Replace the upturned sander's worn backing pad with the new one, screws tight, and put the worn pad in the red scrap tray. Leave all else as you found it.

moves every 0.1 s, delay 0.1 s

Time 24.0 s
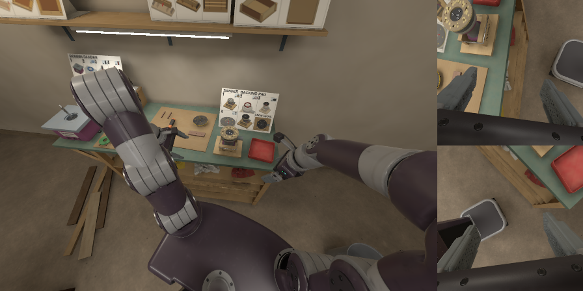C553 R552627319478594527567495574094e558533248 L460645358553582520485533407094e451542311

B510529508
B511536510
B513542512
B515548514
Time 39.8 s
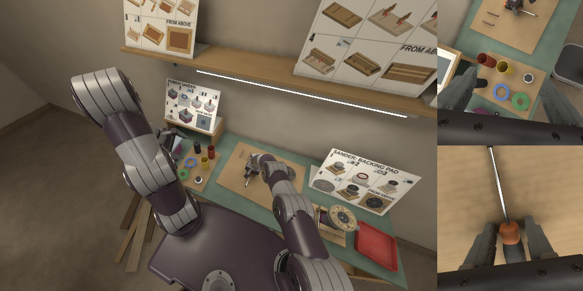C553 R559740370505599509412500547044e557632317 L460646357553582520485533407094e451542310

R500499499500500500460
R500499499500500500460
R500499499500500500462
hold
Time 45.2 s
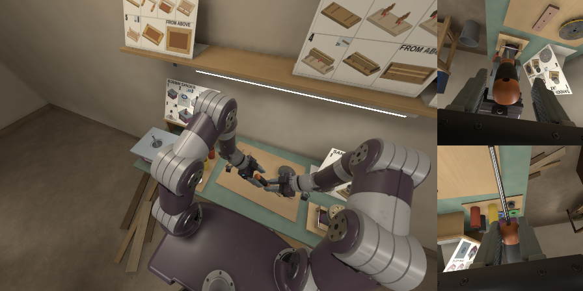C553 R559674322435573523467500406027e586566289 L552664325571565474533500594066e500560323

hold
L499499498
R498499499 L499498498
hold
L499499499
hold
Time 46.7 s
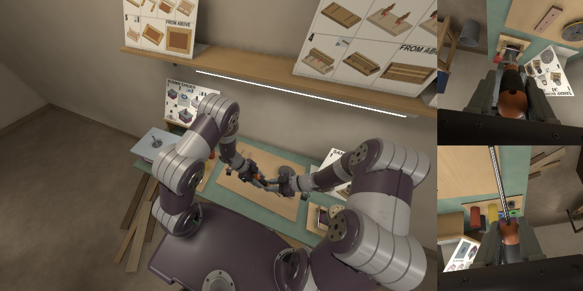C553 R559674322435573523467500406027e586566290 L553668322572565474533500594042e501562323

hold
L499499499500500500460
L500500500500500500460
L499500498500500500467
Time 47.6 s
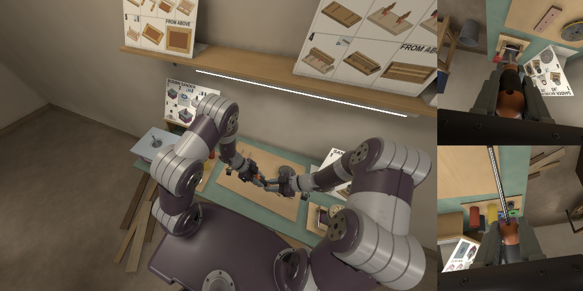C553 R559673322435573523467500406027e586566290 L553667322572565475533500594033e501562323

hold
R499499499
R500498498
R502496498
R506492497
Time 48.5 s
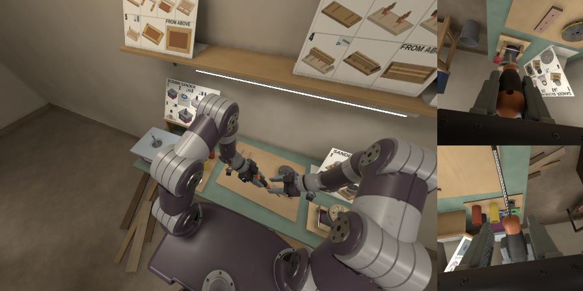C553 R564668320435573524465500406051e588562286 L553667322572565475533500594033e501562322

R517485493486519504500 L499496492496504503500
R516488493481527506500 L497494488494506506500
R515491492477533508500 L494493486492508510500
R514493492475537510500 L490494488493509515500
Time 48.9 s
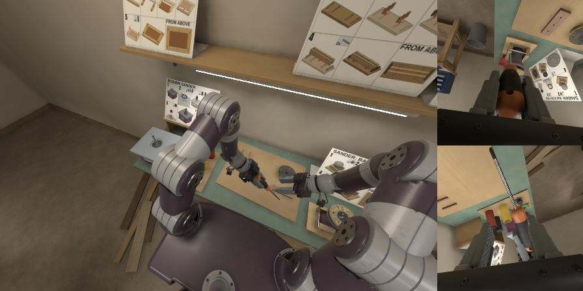C553 R571662318438574527443481420051e590556280 L553666319567567468538507592033e502561322

R514493492475538510500 L486495493495509518500
R513493491476538511500 L483497499498508520500
R513493491476538511500 L482497506501505520500
R512494491477539512500 L483497513505503519500
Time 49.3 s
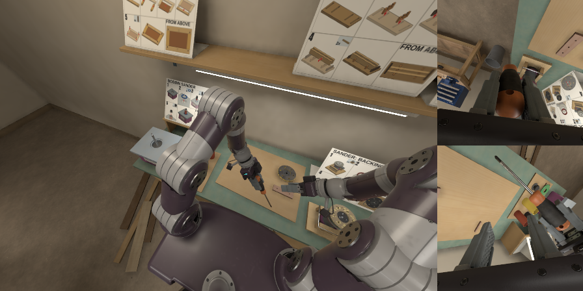C553 R578659315443575533418450472051e591553274 L548664317545577455545523586033e503556320

R512494491478539513500 L484496519508501518500
R512493490478539514500 L485495522510499517500
R512493489478539514500 L487494525512498516500
R511494489479539514500 L489493526512497513500
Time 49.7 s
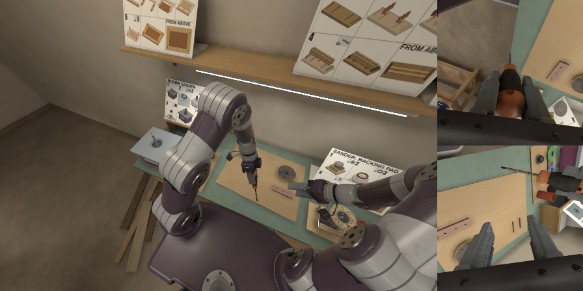C553 R583657311449577539432437536051e591549269 L541663324522590463540526588033e503552317

R510495489480539514500 L492491528513496511500
R510494489481539515500 L493490528514496510500
R510494489482540516500e500493491 L495489528514496509500
R510494489482540516500e500493491 L497488527513495506500
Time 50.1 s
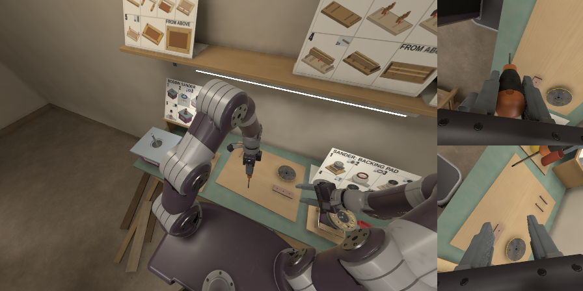C553 R588655306456579543479445581051e591546264 L538660335507598480532516593033e503549314

R509495488483540516500e498493491 L498488523512496504500
R508495488484540517500 L499490518510497503500
R508495488484540517500 L499493511507498502500
R507496488486538516500 L499496505
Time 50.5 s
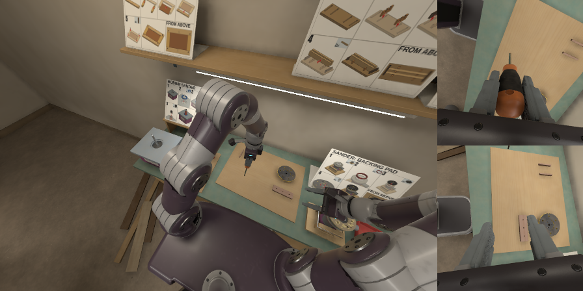C553 R593654302463580547542469585051e590544260 L537657345501600497526503596033e503548313

R506496489488534515500e493497490 L498498502
R504496492491527511500e492498492
R502497495494518508500e495498495
R500498497496509504500e499499499
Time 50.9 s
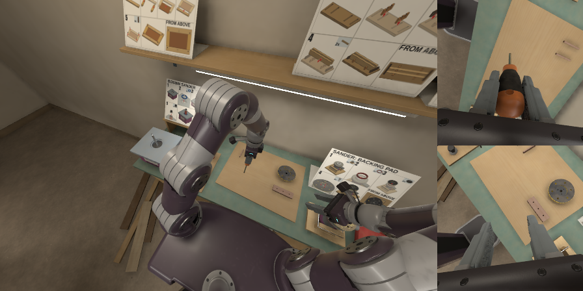C553 R596652298470581550582495558051e588542255 L537655347500600500526500597033e503547312

hold
R500499499500501500500
L499499499
hold
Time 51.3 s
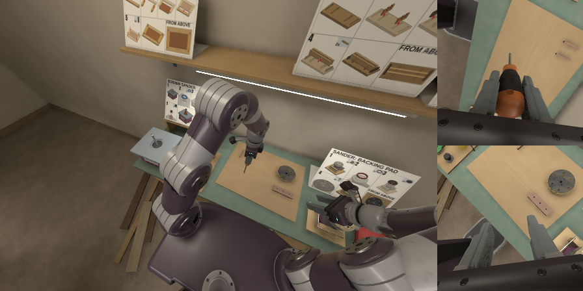C553 R597652297471582549586500551051e587542255 L537655347500600500525500597033e503548312

R498499499 B500498500
B500494500
B500486500
B500478500
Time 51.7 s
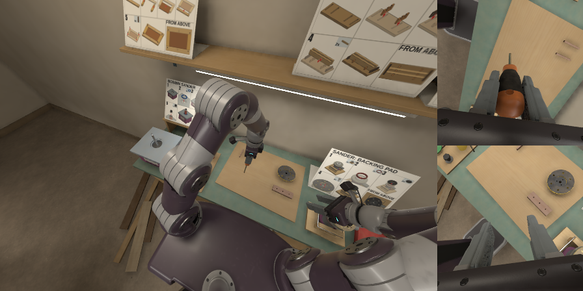C553 R597651297471582550586500550051e588542255 L538655347501600500526500597033e504548312

B501471500
L503498497501500501500 B501464499
B500458499
L501499498 B500452499
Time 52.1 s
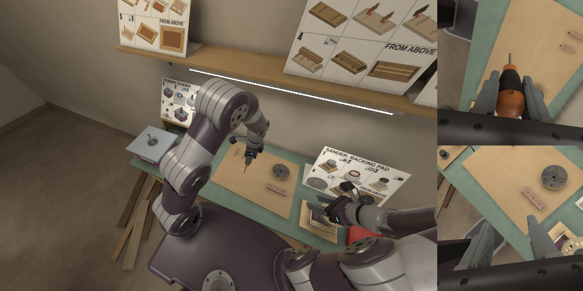C553 R597651297471582550586500550051e588542255 L538655347500600500526500597033e504547312

B501447499
B501442499
B501437499
B501434499
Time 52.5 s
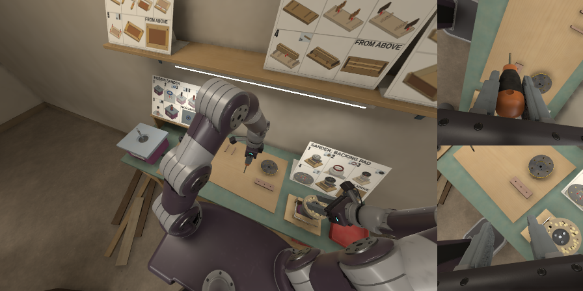C553 R597651297471582550586500550051e588542255 L538655347500600500526500597033e504548312

R501500498 B501432499
B500431499
B500430499
B501430499
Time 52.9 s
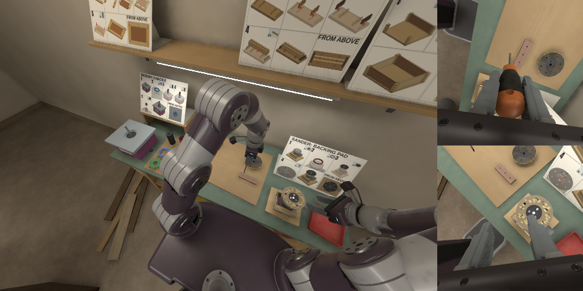C553 R597652297471582550586500550051e587542255 L537655347500600500525500597033e503548312

B501431499
B501432499
B501435499
B501439500
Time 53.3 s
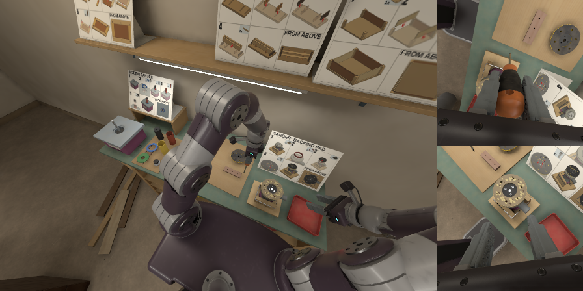C553 R597652297471582550586500550051e587542255 L538655347500600500526500597033e503548312

B501443500
B501448499
B500453499
B500459499
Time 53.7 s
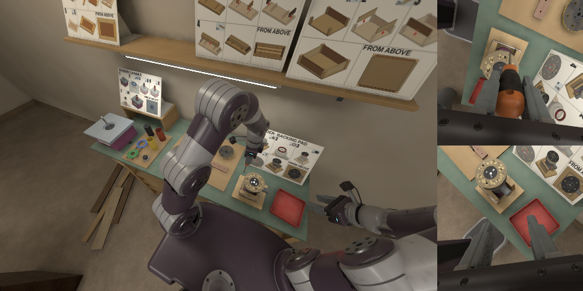C553 R596652297471582550586500550051e586542255 L537655347500600500526500597033e502547313

B500465500
B501472500
B500480500
B500488499
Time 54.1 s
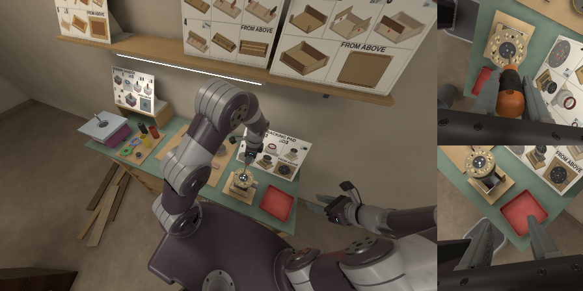C553 R596652297471582550586500550051e586542256 L537655347500600500526500597033e502547313

hold
hold
hold
hold
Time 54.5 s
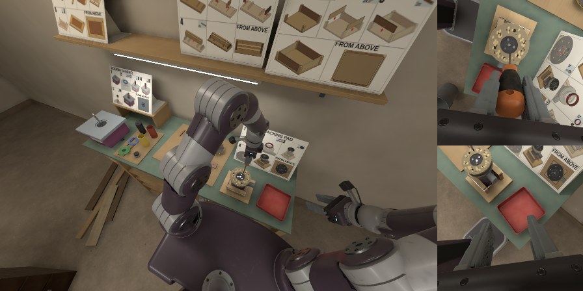C553 R596652297471582550586500550051e586541255 L537655347500600500525500597033e502547313

hold
hold
hold
hold
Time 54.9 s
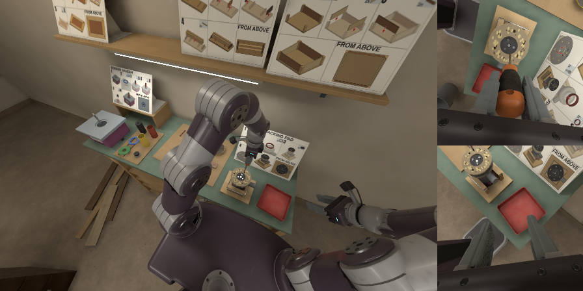C553 R597652297471582550586500550051e587542255 L538655347500600500525500597033e503548312

hold
hold
hold
hold
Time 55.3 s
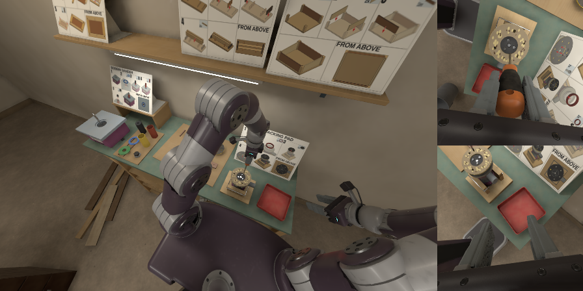C553 R597652297471582550586500550051e588542255 L538655347500600500525500597033e503548312

hold
hold
L498500499500509500500
L498502500500520500500
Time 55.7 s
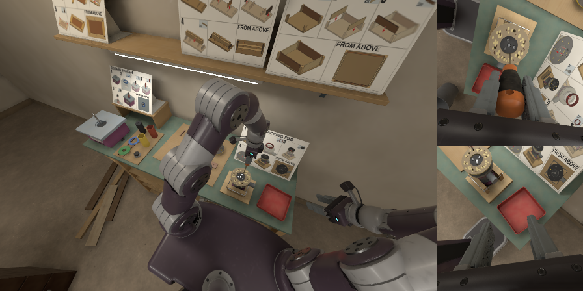C553 R597652297471582550586500550051e587542255 L537655347500600500527500596033e503548312

L497505501500534500500
L497507502501545500500
L497508502501551500500
L497508502501552500500
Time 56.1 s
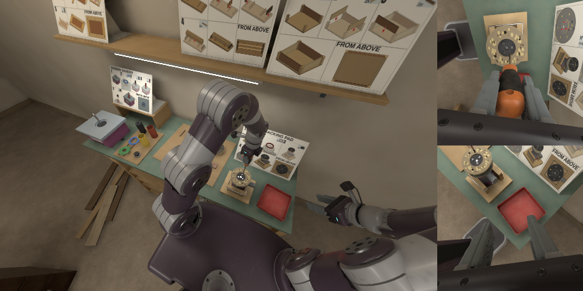C553 R597652297471582550586500550051e587542255 L537658348500600500572500569033e504549313

L496507502500552500500
L496507501500552500500
L497508502501552500500
L497507502501550500500
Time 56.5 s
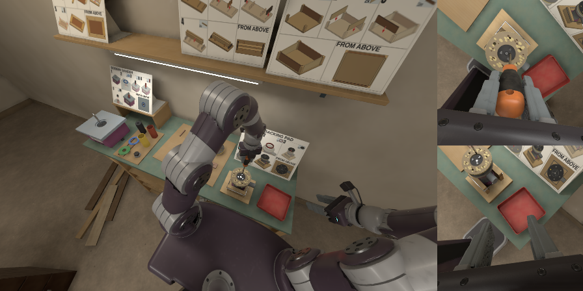C553 R597652297471582550586500550051e587542255 L536662349500600500600500501033e505550315

L497505501500540500500
L498503501500528500500
L498502500500514500500
hold
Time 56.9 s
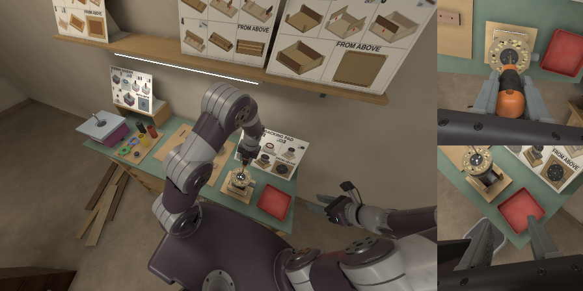C553 R597652297471582550586500550051e587542255 L536664350500600500587500451033e505552317

hold
hold
L499501500
L499503500
L499503500
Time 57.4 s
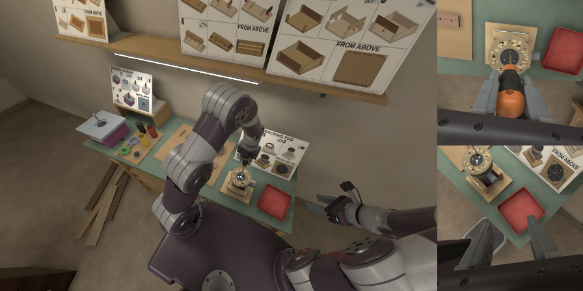C553 R597652297471582550586500550051e587542255 L536665350500600500587500450033e506552317

L499502499
L499503499
L499505499500497500500
L499504500500478499500
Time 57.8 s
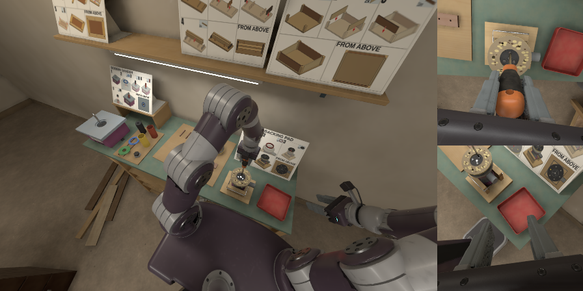C553 R597652297471582550586500550051e587542255 L536667350500600500587500450033e506553318

L499502499500457499500
L499502500500446499500
L500502500500444500500
L500502500500443500500
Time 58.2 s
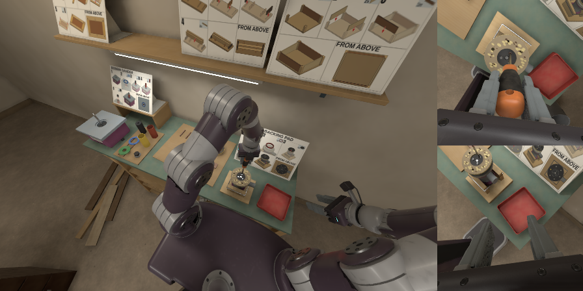C553 R597652297471582550586500550051e588542255 L536667350500600500600500508033e507554319

L499502500500443499500
L498502500500444499500
L498502501500444499500
L499502501500444499500
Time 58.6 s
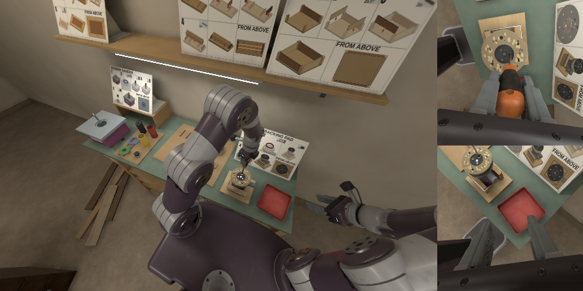C553 R597652297471582550586500550051e588542255 L536667350500600500563500578033e507554319

L499502501499443499500
L499502500500443500500
L498502500500444499500
L498502500500444499500
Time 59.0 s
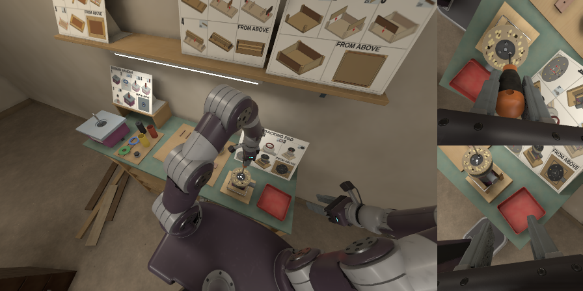C553 R597652297471582550586500550051e588542255 L536667350499600500486500599033e507554319

L498502500500443499500
L498502500499444499500
L498502500499444499500
L498502500500444499500
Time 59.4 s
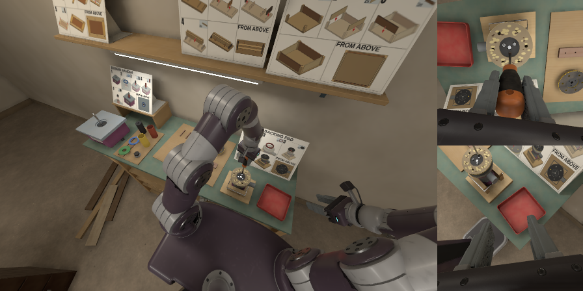C553 R597652297471582550586500550051e588542255 L536667351500600500418500558033e506554319

L498502499500444500500
L498502499500443499500
L498502499500443499500
L498502499499444499500
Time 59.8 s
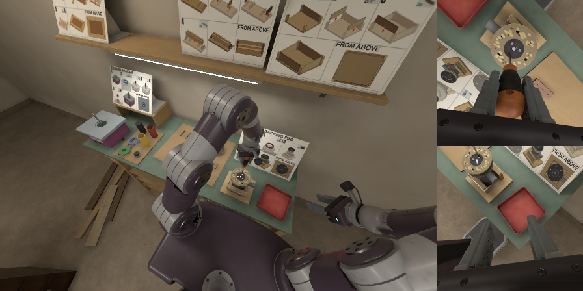C553 R597652297471582550586500550051e587542255 L535667351500600500402500480033e506554319

L499502499499444499500
L499502499500443499500
L499502499500447499500
L499502499500467499500
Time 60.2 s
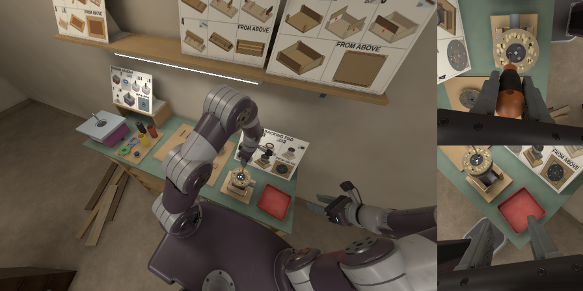C553 R597652297471582550586500550051e588542255 L536667350500600500446500416033e506554318

L499502500500487499500
hold
hold
L499497500500508500500
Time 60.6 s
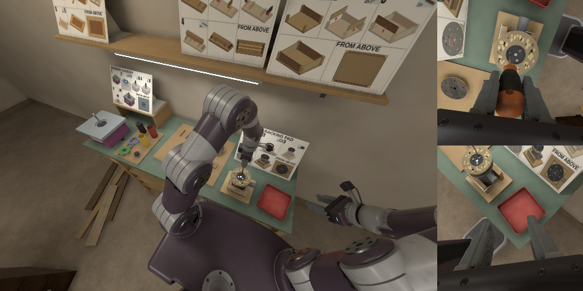C553 R597652297471582550586500550051e588542255 L536667350500600500464500407033e506554318

L499493500500518500500
L499493500500535500500
L499496499500549500500
L499498499501556500500
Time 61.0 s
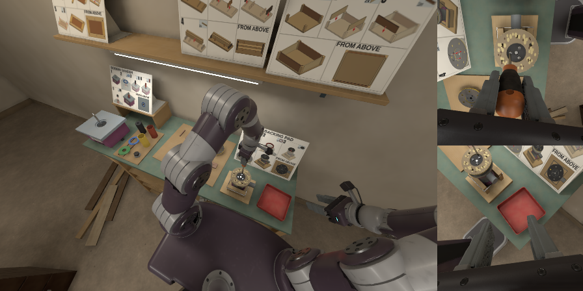C553 R597652297471582550586500550051e587542255 L535665350500600500433500425033e505553317

L499499499501557500500
L499499500500557501500
Re499500500 L499499500500556501500e503499503
L499499500500557500500
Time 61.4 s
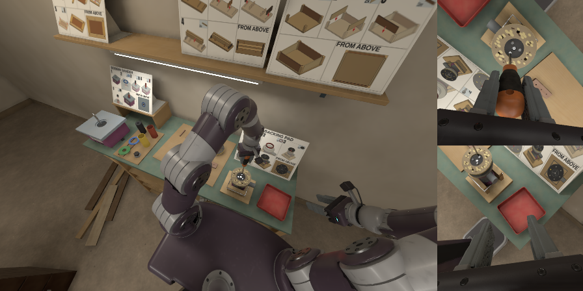C553 R597652297471582550586500550051e587542255 L536665351500600500400500499033e505553317

L499499499500557500500
L499499499501557501500
L499499499501557501500
L499499498500557500500
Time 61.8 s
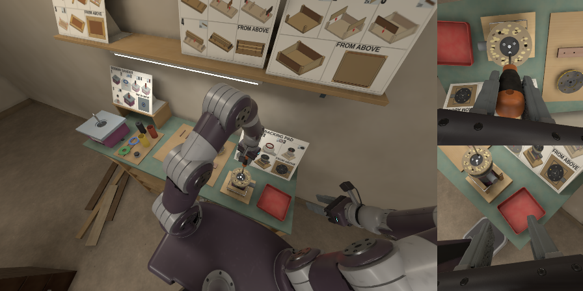C553 R597652297471582550586500550051e587542255 L536665350500600500431500572033e506553318

L499499499500558500500
L499499499501558500500
L499499499501558501500
L498499499500557501500
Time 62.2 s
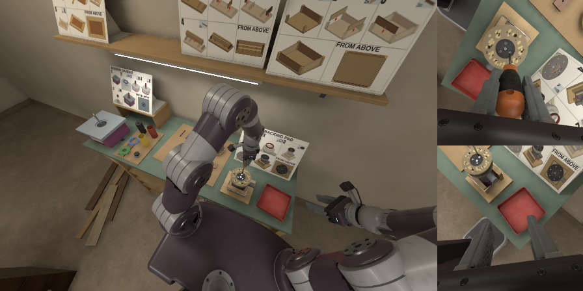C553 R597652297471582550586500550051e587542255 L536665350500600500508500600033e506553318

L498499499500557500500
L498500499500557500500
L498499499501558500500
L499499499501557500500
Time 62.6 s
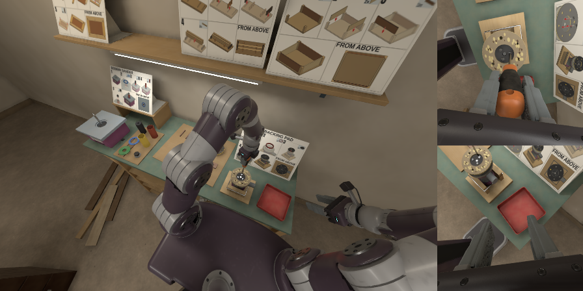C553 R597652297471582550586500550051e587542255 L536665350500600500579500561033e506553318

L499499499501557500500
L498499499500558500500
L498499499500555500500
L498503499500542500500
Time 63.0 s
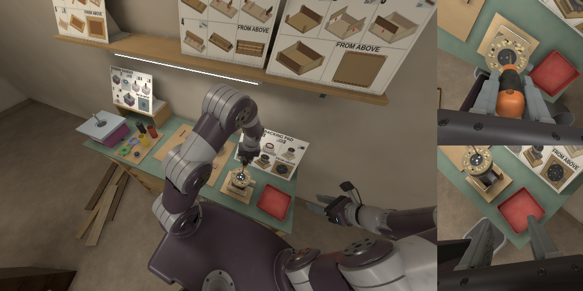C553 R597652297471582550586500550051e587542255 L536665350500600500598500483033e506553318

L499506499501523500500
L499504499500491500500
L499501500500462500500
L499500500500447499500
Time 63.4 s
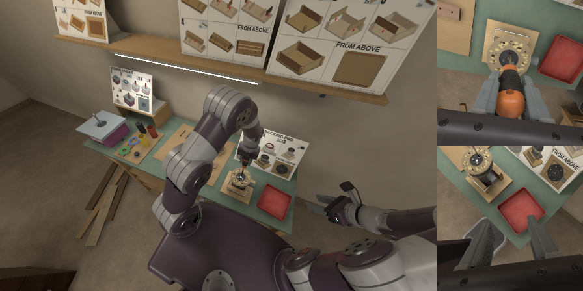C553 R597652297471582550586500550051e587542255 L536667350500600500595500470033e506554318

L499499500500444499500
L499499500500444499500
L499499500500444500500
L499499500500444500500
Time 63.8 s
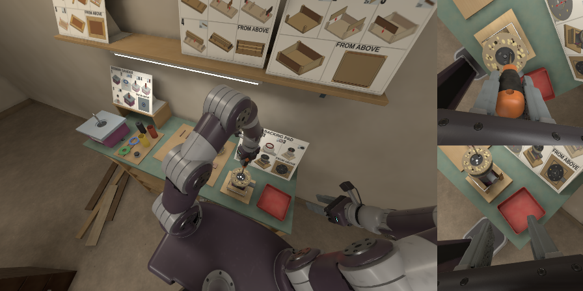C553 R597652297471582550586500550051e587542255 L536667350500600500588500548033e506554318

L499500500500444500500
L498499500500444499500
L498499500500444499500
L498499500500445499500
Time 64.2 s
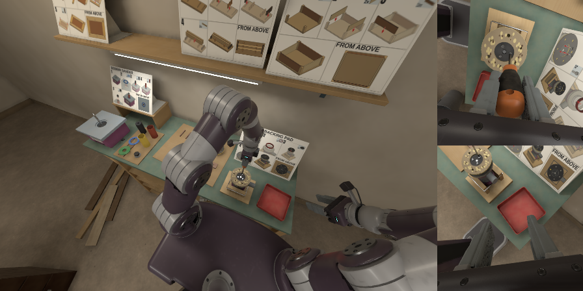C553 R597652297471582550586500550051e587542255 L536667350500600500525500597033e506554318

L499500500500445500500
L499499499500444500500
L498499499500444499500
L498499499500444499500
